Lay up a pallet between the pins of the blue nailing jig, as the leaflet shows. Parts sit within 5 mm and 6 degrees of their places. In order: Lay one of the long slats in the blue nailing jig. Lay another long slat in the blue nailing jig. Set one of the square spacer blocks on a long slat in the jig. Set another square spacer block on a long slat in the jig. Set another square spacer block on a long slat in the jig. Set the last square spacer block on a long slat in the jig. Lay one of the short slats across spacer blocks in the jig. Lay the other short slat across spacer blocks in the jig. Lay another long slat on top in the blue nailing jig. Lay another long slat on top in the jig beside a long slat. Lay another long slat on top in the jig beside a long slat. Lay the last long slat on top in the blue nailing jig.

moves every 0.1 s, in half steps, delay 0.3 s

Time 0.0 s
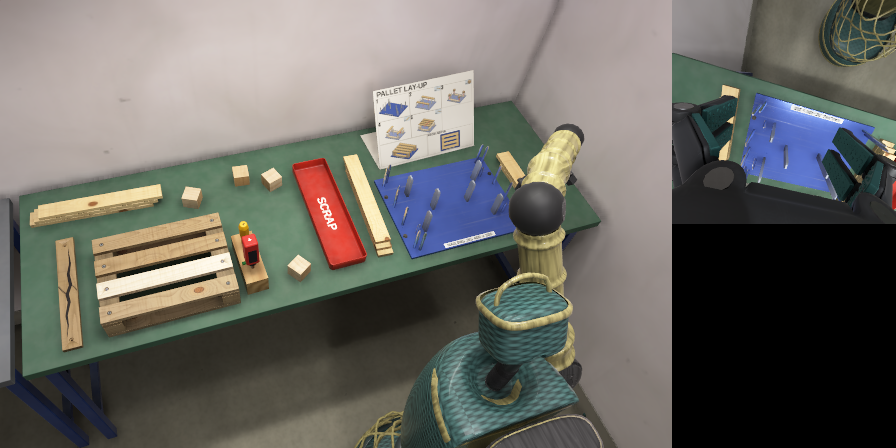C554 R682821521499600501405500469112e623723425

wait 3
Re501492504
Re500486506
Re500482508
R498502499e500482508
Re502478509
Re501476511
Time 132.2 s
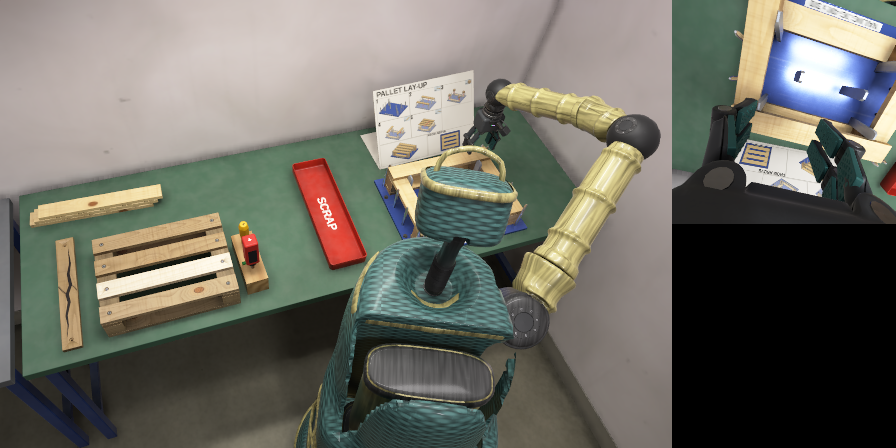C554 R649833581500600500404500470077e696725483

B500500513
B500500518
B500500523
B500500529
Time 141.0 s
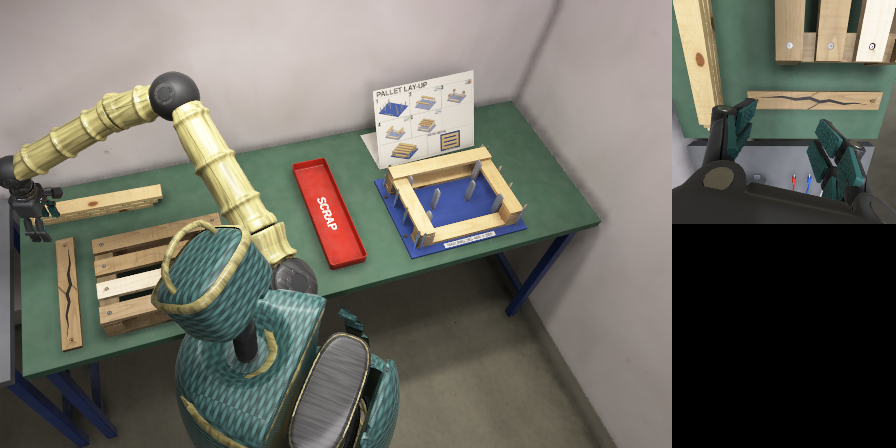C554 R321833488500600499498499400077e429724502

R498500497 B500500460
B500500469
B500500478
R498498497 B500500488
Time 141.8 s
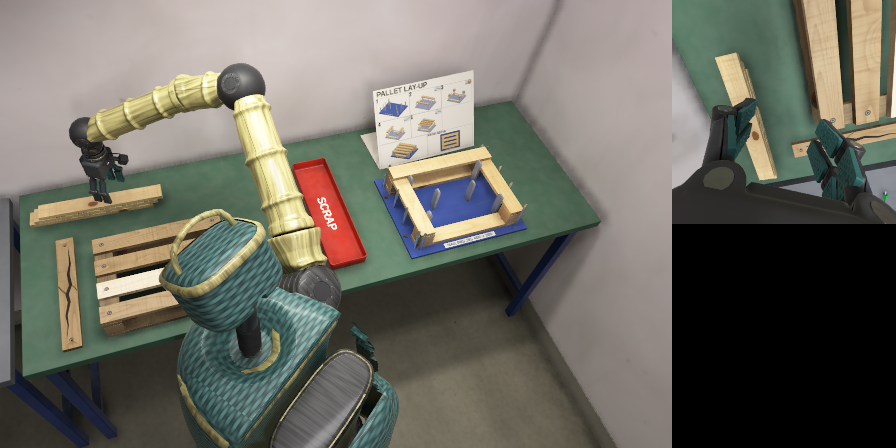C554 R350833517500600499479499402077e459724510

hold
hold
hold
R498498507
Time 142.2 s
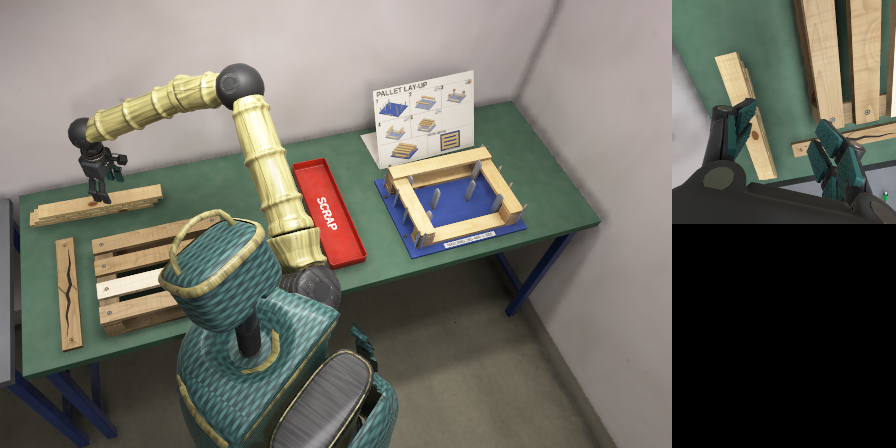C554 R350833516500600500479500402077e458724510

R497498515500498500500
R494500525500490500500
R491500535500484500500
R489498541500478500500
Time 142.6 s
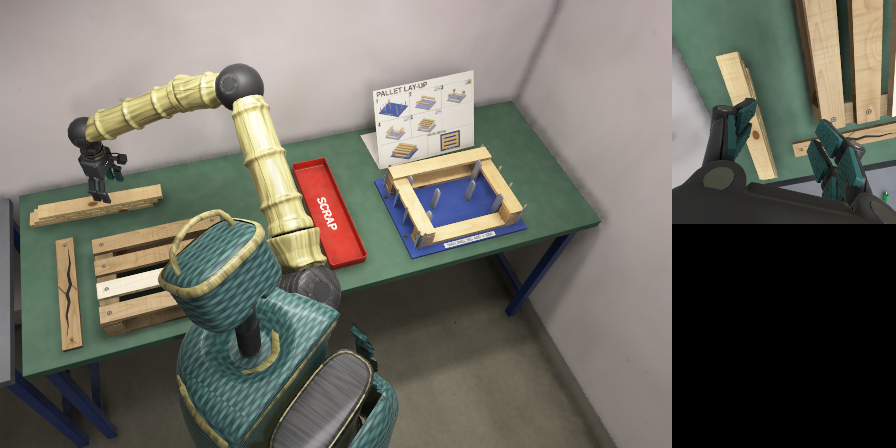C554 R349833518500600500480500402077e458725510

R487496545500472500500
R488498547502468499500
R487498548503468500500e495530514
R486498547501468502500
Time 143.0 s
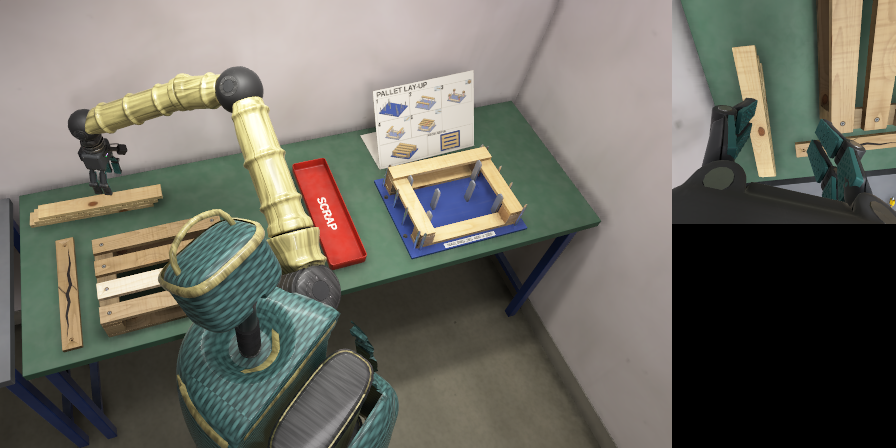C554 R347832527500600499496499400077e457729513

R488500547500470500500
R489498541500474500500
R490498536500480500500
R494498528500490500500
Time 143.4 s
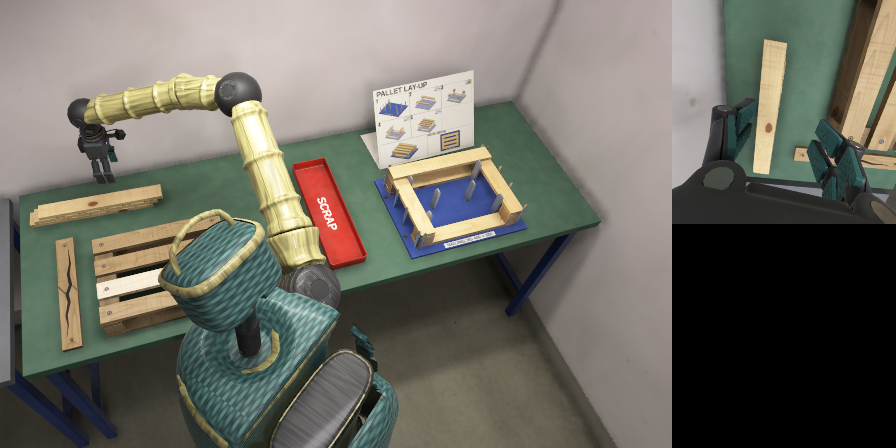C554 R344832537500600500520500402077e456736515

R495500519501496502500
R497500510
R498504501
R500504497502500499500
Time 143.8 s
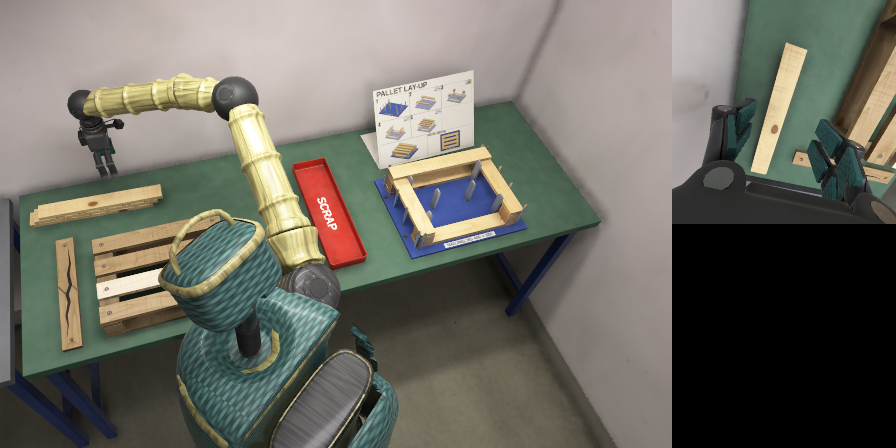C554 R343832544500600499530499404077e454739516

hold
hold
hold
hold
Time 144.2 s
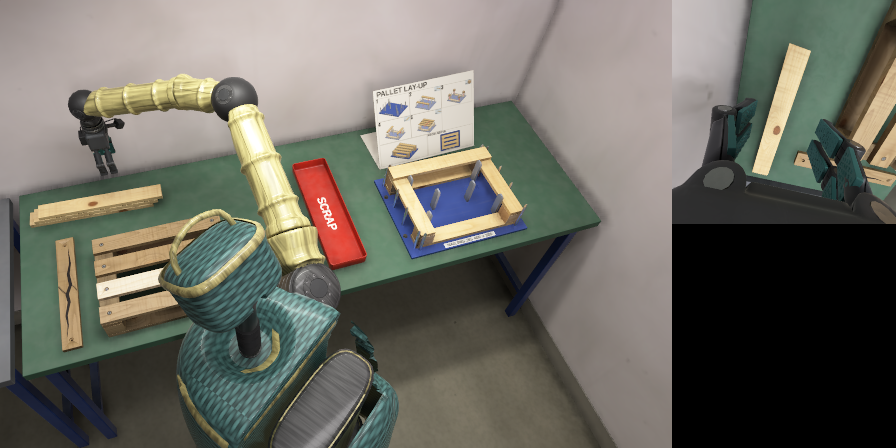C554 R343833544500600500530500405077e453739516

R492506496
R484516495
R470530490
R459546489e457536493
R449564486e447548490
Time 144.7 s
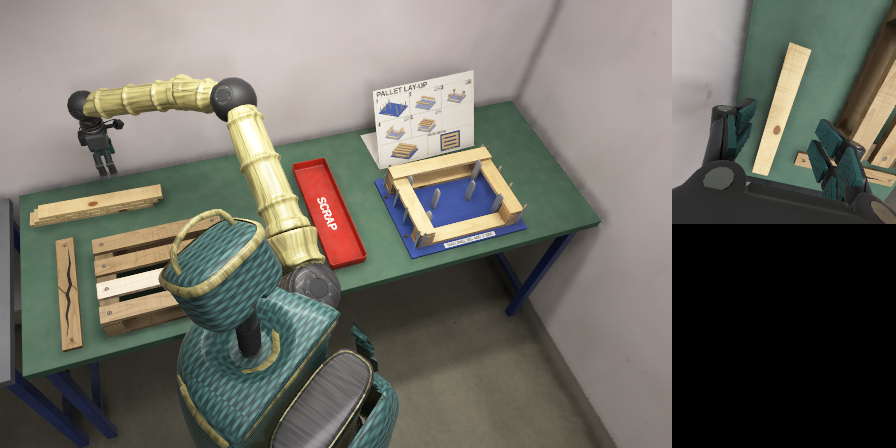C554 R341834544500600500530500405077e452740515

R445582484500502500500e439558487
R452594487
R464600490501502502500
R481596495
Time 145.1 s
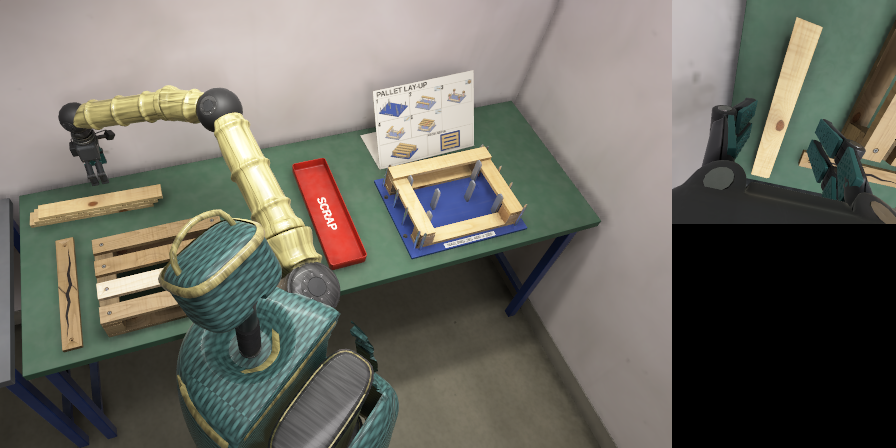C554 R331848541501600500529499404077e440750513

R493586498e481554502
R499568498
R502550499
R500532497
